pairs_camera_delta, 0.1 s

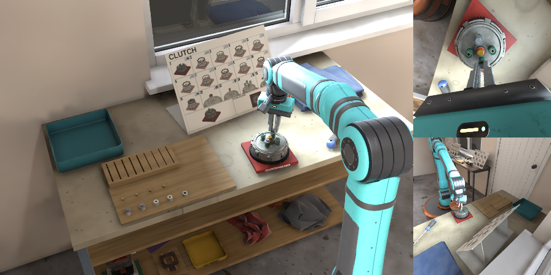R 224 -33 1569, 2 76 65, -92 -23 30, 9. Camera 1103, -2 -76 -65

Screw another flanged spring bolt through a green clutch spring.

position x=+0 y=-1 z=+0 rotation rx=+0.8 ry=+26.3 rz=+22.4 grip=-9
